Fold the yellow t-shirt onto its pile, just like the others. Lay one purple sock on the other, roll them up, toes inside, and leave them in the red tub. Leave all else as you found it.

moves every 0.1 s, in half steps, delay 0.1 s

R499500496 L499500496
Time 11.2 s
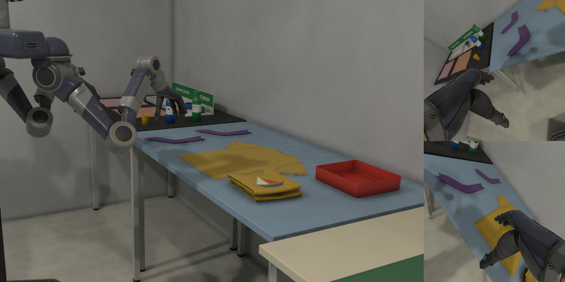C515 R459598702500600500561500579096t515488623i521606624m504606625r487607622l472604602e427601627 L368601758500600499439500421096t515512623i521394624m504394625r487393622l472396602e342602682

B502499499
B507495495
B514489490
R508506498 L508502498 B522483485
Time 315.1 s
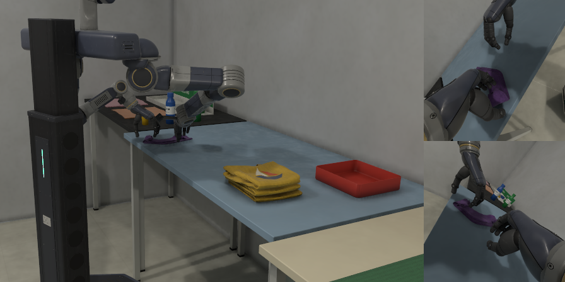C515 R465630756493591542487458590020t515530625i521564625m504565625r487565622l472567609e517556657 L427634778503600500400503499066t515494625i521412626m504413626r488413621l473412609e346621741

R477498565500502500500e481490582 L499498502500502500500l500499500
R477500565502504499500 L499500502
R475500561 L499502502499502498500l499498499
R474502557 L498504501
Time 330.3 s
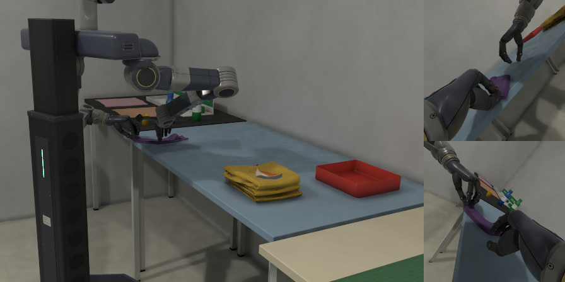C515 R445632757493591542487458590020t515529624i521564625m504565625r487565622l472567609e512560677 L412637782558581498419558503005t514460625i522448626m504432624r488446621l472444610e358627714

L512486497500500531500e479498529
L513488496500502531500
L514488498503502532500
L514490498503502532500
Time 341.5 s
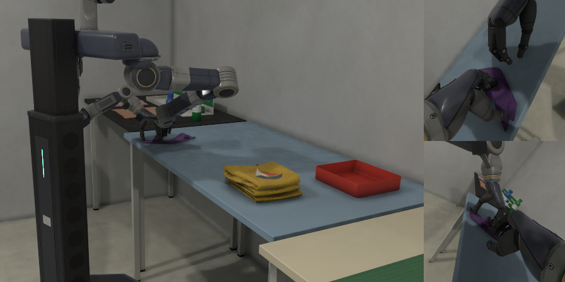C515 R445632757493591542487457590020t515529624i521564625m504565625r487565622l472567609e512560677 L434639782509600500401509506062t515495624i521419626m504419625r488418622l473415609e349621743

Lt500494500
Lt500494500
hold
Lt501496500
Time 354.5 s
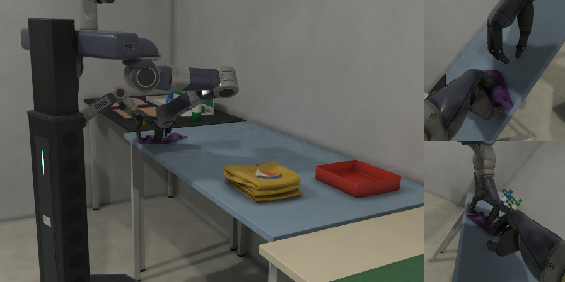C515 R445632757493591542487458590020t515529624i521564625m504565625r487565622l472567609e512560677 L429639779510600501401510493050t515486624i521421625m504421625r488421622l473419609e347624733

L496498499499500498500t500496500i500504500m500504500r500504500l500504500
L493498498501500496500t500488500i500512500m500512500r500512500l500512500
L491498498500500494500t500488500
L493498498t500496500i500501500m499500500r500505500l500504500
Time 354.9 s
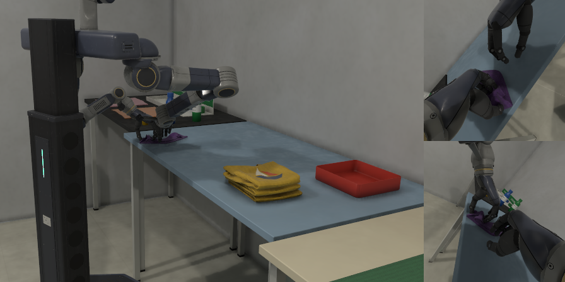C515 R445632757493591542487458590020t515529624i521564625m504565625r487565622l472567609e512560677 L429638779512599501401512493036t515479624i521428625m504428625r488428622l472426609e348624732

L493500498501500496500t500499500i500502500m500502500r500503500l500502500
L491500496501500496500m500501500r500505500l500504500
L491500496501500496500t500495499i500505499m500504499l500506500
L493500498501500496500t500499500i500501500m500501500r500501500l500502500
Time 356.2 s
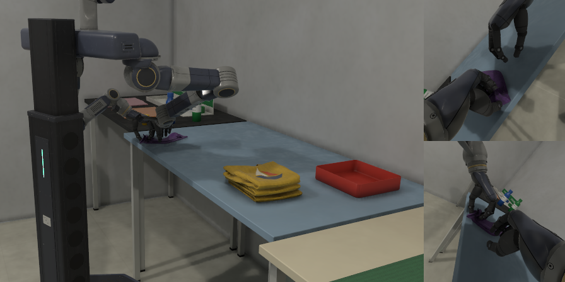C515 R445632757493591542487458590020t515529624i521564625m504565625r487565622l472567609e512560677 L426638779519598501402519493025t515473624i521433625m504433625r488433622l472431609e351626723

L504496499498500521500t500495500i500505500r500506499
L504496499500500521500t500495500m500505500r500506500l500505500
L506496500499498517500t500496500i500505500m500505500r500505500l500506500
L506496498499498513500t500496500i500505500m500505500r500505500l500506500
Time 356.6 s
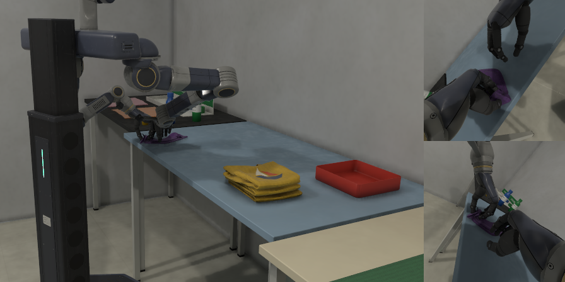C515 R445632757493591542487458590020t515529624i521564625m504565625r487565622l472567609e512560677 L426638779507600501401507493017t515469624i521438625m504437625r487438621l472436609e347624733

L504496499500500508500t500496500i500505500m500505500r500505500l501506500
L504496499500500506500t500496500i500505500m500505500r500505500l501506500
L504498499499500504500t500495500i500505500m500505500r500505500l500506500
L504498499501500504500t500495500i500506500m500505500r500505500l500506500
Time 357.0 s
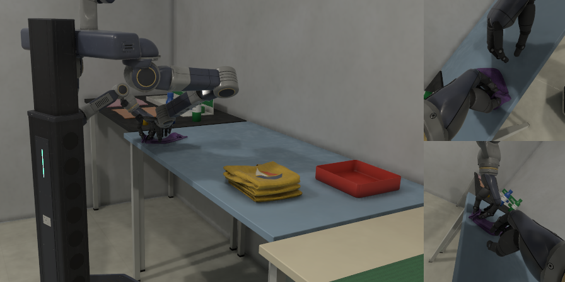C515 R445632757493591542487457590020t515529624i521564625m504565625r487565622l472567609e512560677 L428637779499600500400499492007t515465625i521443626m504443625r487444622l473443609e346621741

L502498499501500504500t500494500i500506500m500505500r500505500l500506500
Lt500493500i500507499m500506500r500505500
Li500508498m500506499r500505500
L499500498t500493498i500505498m500503499
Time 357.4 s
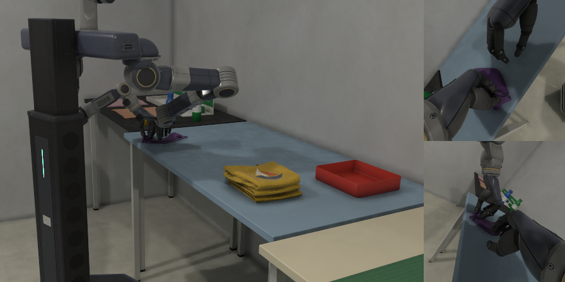C515 R445632757493591542487458590020t515529624i521564625m504565625r487565622l472567609e512560677 L428637779497600500400497492002t515464626i521446627m504447626r487450622l472450610e347621743

Lt500487496i499508498m500504498
Lt501482494i499510496m501505497
Lt501481494i499511496
hold
hold
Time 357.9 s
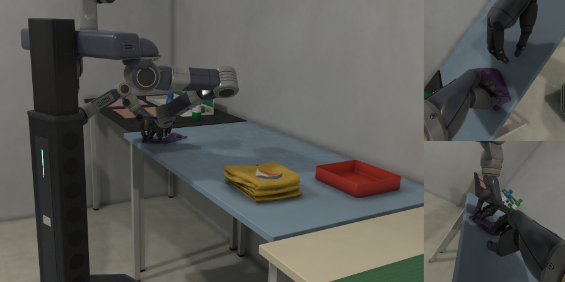C515 R445632757493591542487458590020t515529624i521564625m504565625r487565622l472567609e512560677 L428637779497600500400497492001t515463626i522447626m504448626r487453622l472451610e347621743

L499496498499500504500
L499492498499498511500
L500492500498498515500e502480545
L500492500498500515500e503478549
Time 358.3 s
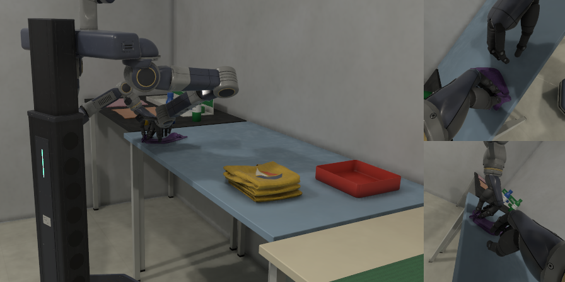C515 R445632757493591542487457590020t515529624i521564625m504565625r487565622l472567609e512560677 L428636779491600499401491491001t515463626i522447626m504448626r487453622l472451610e347619746

L502492499499500517500
L501492498499500519500
L501494498499500519500
L504494499500500521500
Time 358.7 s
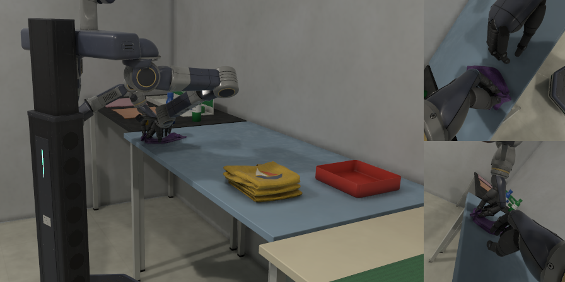C515 R445632757493591542487458590020t515529624i521564625m504565625r487565622l472567609e512560677 L428635779478597498403477492001t515463626i522447626m504448626r487453622l472451610e349614756

L504496499498500523500
L504496499497500526500i498511496
L506498498497500528500
L506498498498500530500
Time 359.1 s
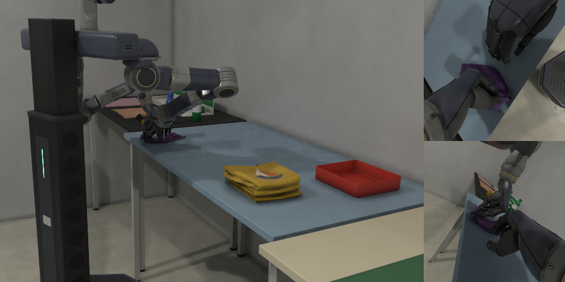C515 R445632757493591542487458590020t515529624i521564625m504565625r487565622l472567609e512560677 L428634779460591496409459492001t515463626i522447626m504448626r487453622l472451610e356609766

L506498500498502532500
L508498500498502532500
L506500498498500521500
hold
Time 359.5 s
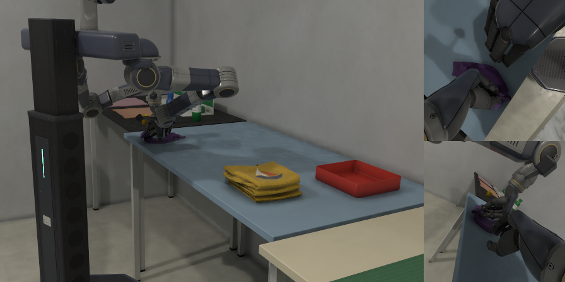C515 R445632757493591542487458590020t515529624i521564625m504565625r487565622l472567609e512560677 L430633779439579495421439494001t515463626i522447626m504448626r487453622l472451610e367601773

L498498499
hold
hold
hold
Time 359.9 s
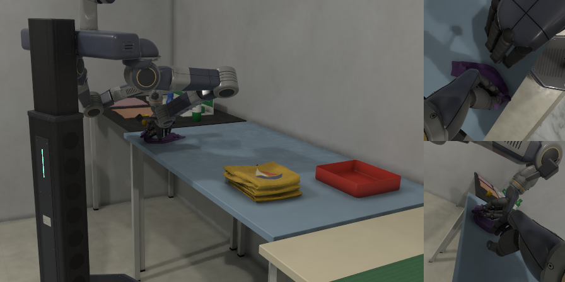C515 R445632757493591542487457590020t515529624i521564625m504565625r487565622l472567609e512560677 L429633779439579495422438494001t515463626i522447626m504448626r487453622l472451610e368600773

L504506499501500504500
L508512498500500506500
L510510497
L506508500501500502500
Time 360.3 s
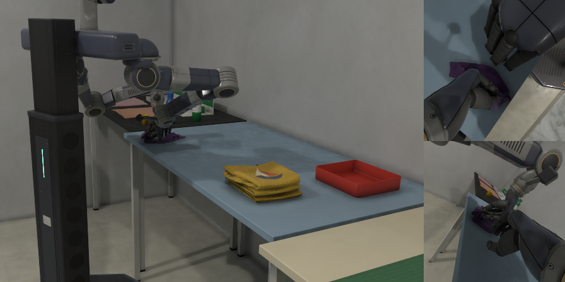C515 R445632757493591542487458590020t515529624i521564625m504565625r487565622l472567609e512560677 L431635779436577494423436494001t515463626i522447626m504448626r487453622l472451610e370600774

L504508499
L502506499
hold
L499500498
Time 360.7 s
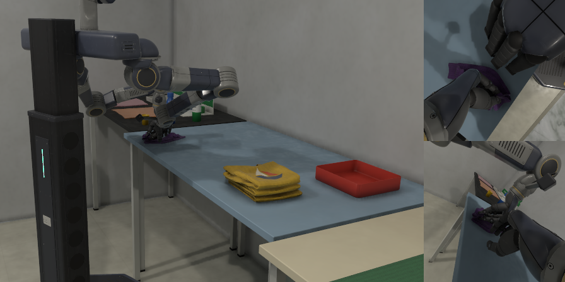C515 R445632757493591542487457590020t515529624i521564625m504565625r487565622l472567609e512560677 L432637779436576495424436494001t515463626i522447626m504448626r487453622l472451610e371600773

L499500498
hold
L499500498499500498500r500499500
L499498498502500485500t501488496i499505498m500500499r500494500l499495500
L499496498502500470500t500502498i500493500m499490500r499483502l498488501
L501494498502500464500t500511498i499486500m500487499r500482500l499482500
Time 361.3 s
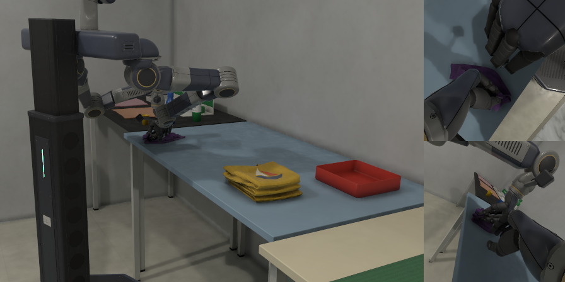C515 R445632757493591542487457590020t515529624i521564625m504565625r487565622l472567609e512560677 L432637779442581495419442493001t515463626i521447626m504447626r487450622l472449609e369601773

L506496498502500464500t500513499i499484500m500488499r501487500l500486500
L508498500502500464500i500488499m500487500r501493499e456528471
L506498500502500464500t500505500m500490500r500495499l501494499
L506500498503500466500t500501500i500496499m500492500
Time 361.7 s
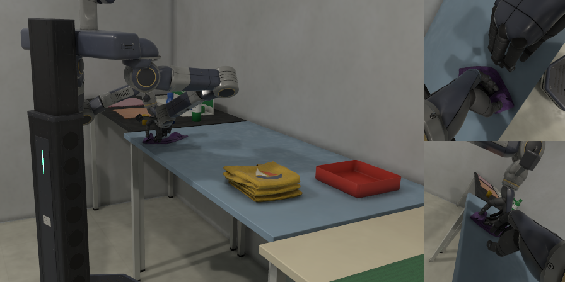C515 R445632757493591542487457590020t515529624i521564625m504565625r487565622l472567609e512560677 L435637780467594497406467492028t515475624i521432626m504432625r488434622l471432610e359608766

L504500499503500466500i500499500m500495500
L504500499503500466500i500501500r500499500
L501500498503500468500m500500501
L499500498503500474500m500504501
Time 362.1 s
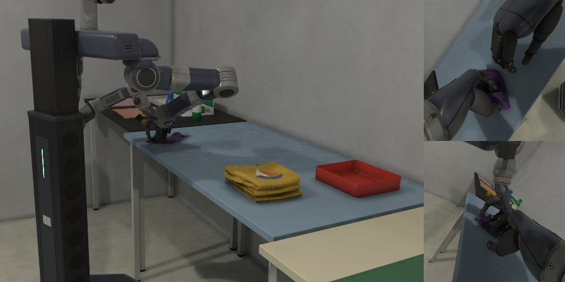C515 R445632757493591542487458590020t515529624i521564625m504565625r487565622l472567609e512560677 L437637780493600499401493492032t515475624i521430625m504426625r487431621l472429609e351616755

L498498499501500481500
L498498499501500489500
Lm500502500
hold
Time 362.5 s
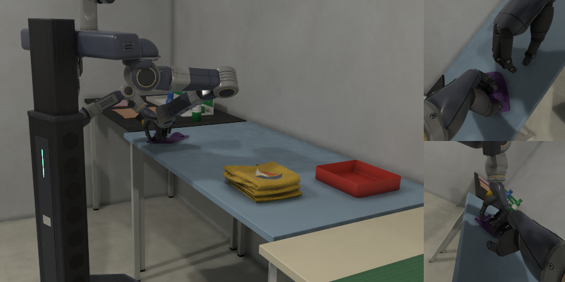C515 R445632757493591542487458590020t515529624i521564625m504565625r487565622l472567609e512560677 L437637780505600501400506492030t515475624i521431625m504430626r488431621l472429609e348620745

hold
L500492500t500508500i500491500m500491500r500491500l501492500
L501486502t500517500i500483500m500483500r500484500l500483500
L503488503t500520500i500481500m500481500r500485501l501483500
L505492503500502500500i500487500m500487500r500486500
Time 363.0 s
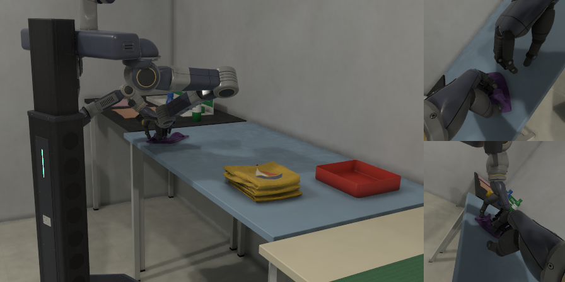C515 R445632757493591542487458590020t515529624i521564625m504565625r487565622l472567609e512560677 L437635780505600501400505492044t515482625i521423625m504423626r487423621l472421609e349620746

L505496505499506502500
L507500504500510506500l500498499
L507502504500510506500r500499500
L509502502500508506500
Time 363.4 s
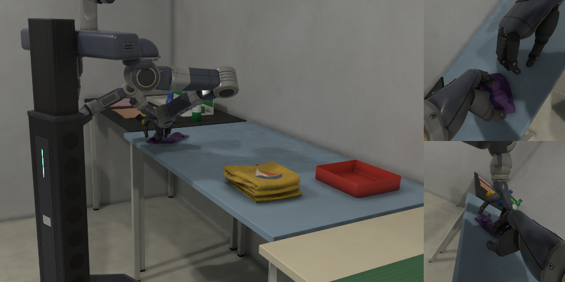C515 R445632757493591542487458590020t515529624i521564625m504565625r487565622l472567609e512560677 L439635782503600500400503496071t515496625i521411625m504411626r487410621l473410609e349617751

L509504502502504506500
L508506500501500504500
L506506498
L504508499501500502500
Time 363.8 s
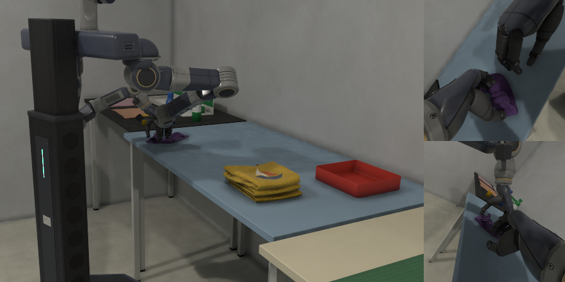C515 R445632757493591542487458590020t515529624i521564625m504565625r487565622l472567609e512560677 L441636782499600500400499500071t515497624i521410625m504411626r487410622l473408608e351615756

L502508499499500504500
L500506500500500506500
L499506498502500506500
L501508498501500504500
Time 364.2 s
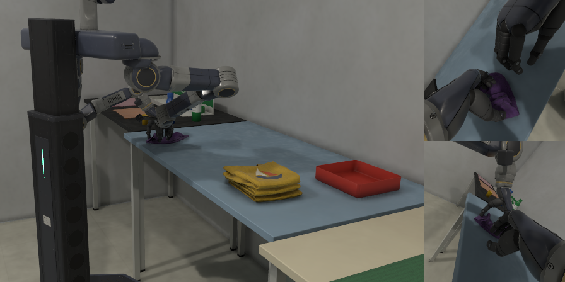C515 R445632757493591542487458590020t515529624i521564625m504565625r487565622l472567609e512560677 L441638782495600500400495500071t515497624i521410625m504411626r487410622l473408608e352615757

L499504498499500502500
Lm500499500
L499502498501500502500
hold
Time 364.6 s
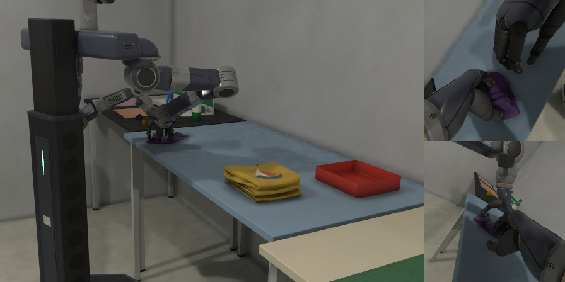C515 R445632757493591542487457590020t515529624i521564625m504565625r487565622l472567609e512560677 L441638782494600500400494500071t515497624i521410625m504411625r487410622l473408608e353614758

Lm500499500
L498502499500500500500t500496500i500504500m500504500r500504500l500508501
L498504499499500496500t500489500i500505500m500505500r500510500l500509501
L498506499500500492500i500505500m500505500r500505500
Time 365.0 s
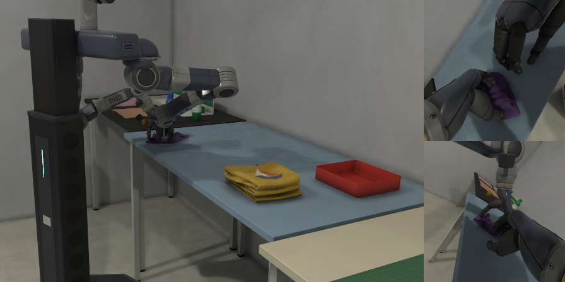C515 R445632757493591542487457590020t515529624i521564625m504565625r487565622l472567609e512560677 L441638782494600500400494500070t515496624i521411625m504411625r487410622l473410608e353614757

L499504498t500496500i500506500m500505500r500505500l500503500
L503502497501500502500t500497500i500505500m500505500r500503500
L506500498500500508500i500505500m500505500
L508500498499500513500t500497500i500502500m500501500r500504500l500502500
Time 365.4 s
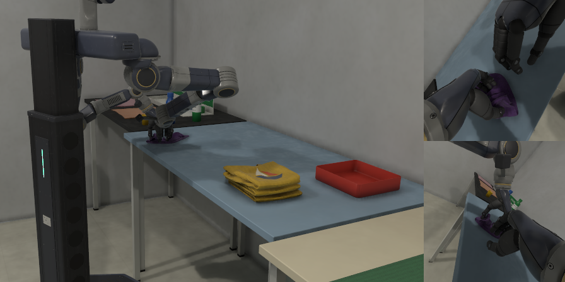C515 R445632757493591542487457590020t515529624i521564625m504565625r487565622l472567609e512560677 L442639782497600500400497500056t515488625i521417625m504417625r487418622l473418609e352615756

L508498500499500517500t500499500i500502500m500502500r500501500l500500501e520474540
L508496500500500521500t500496499i500502500r500505500l500504500e525468545
L508496498500498523500t501500500r500499500l500499500
L508498498500498523500t500501500
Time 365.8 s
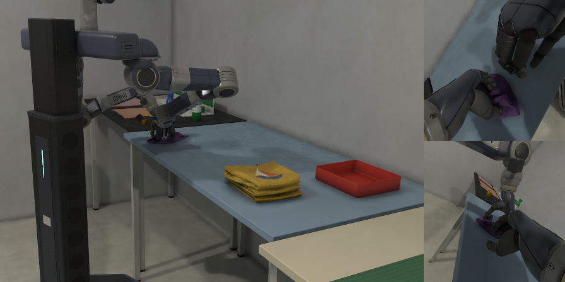C515 R445632757493591542487457590020t515529624i521564625m504565625r487565622l472567609e512560677 L444638782485599500401485500049t515485624i521421625m504421625r488421622l472419610e357610764

L504498499500500515500
Li500499501m500499501
Li500498501
hold
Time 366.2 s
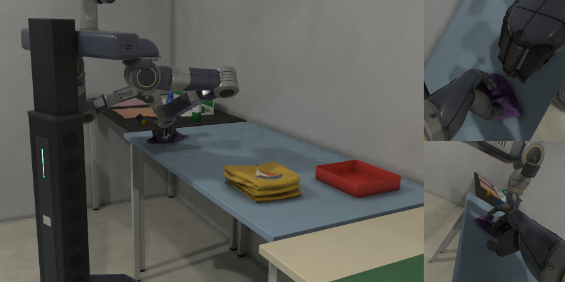C515 R445632757493591542487457590020t515529624i521564625m504565625r487565622l472567609e512560677 L445637782475597500403475499049t515486624i521422625m504422625r487420622l472418609e361606768

Li500498500
Lt500496500i500503500m500503500r500503500l500503500
L497494497500500494500t500495500i500505500m500505500r500505500l500505500
L495484495500500485500t500495500i500505500m500505500r500505500
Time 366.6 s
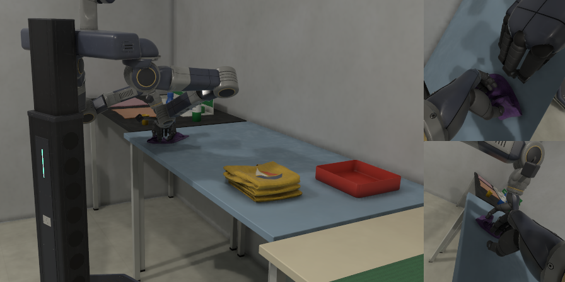C515 R445632757493591542487457590020t515529624i521564625m504565625r487565622l472567609e512560677 L445637782476597500403476499047t515484624i521423626m504423625r487422622l472420609e361606768

L493480496500502484500t500499500i500501500m500501500r500507500l500506500
L491480498500502485500t500494499i500503499m500502499r500507500l500507500
L485482500500502485500t500499500i500502500m500501500r500503500l500504500
L481484499501502487500t500495499i500504499m500502499r500504500l500504500
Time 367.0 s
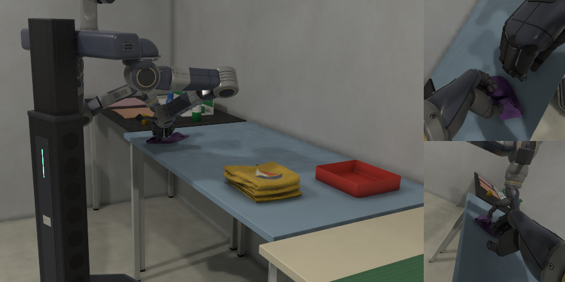C515 R445632757493591542487457590020t515529624i521564625m504565625r487565622l472567609e512560677 L443633782487599500401487500038t515479624i521427625m504426625r488430622l472428609e357609765

L475488499499502490500t500501500i500499500m500501500r500496500l500497500
L471490500500502492500
L469494502500502492500m500500501r500496500l500496500
L469500500500502492500
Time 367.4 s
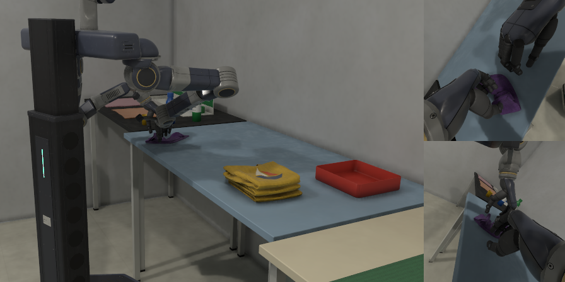C515 R445632757493591542487457590020t515529624i521564625m504565625r487565622l472567609e512560677 L438631782496600500400496502036t515479624i521427625m504428625r487427622l472426609e352613760

L467504501500502492500
L467504501500502494500
L473504501498502494500
L482508501498502494500
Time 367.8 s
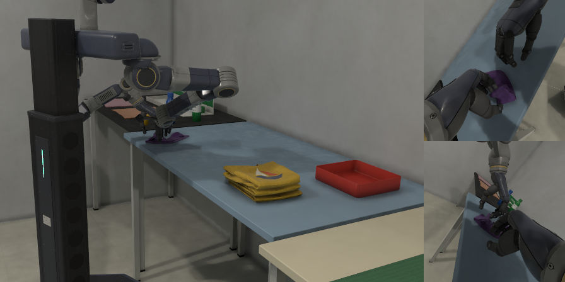C515 R445632757493591542487458590020t515529624i521564625m504565625r487565622l472567609e512560677 L431631783502600500400502503037t515479624i521427625m504427626r487427622l472425609e347616752

L490510501501500496500
L498512499501500496500
L499512498499500496500
L501512498499500496500
